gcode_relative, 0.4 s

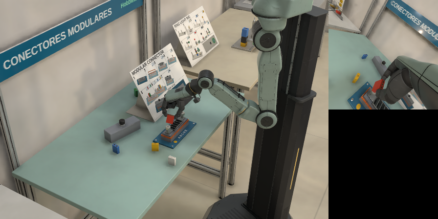R 381 -265 166, 9 -13 -99, 65 -75 16, 16, tips 20 31 149, 21 79 150, 8 54 76, -13 51 67. Base. Camera 1388 1144 1335, -47 -69 -55, -82 57 -1

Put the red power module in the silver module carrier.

G91 G1 X-22.8 Y-25.3 Z-15.1 A0.7 B8.5 C-13.2 S1.1
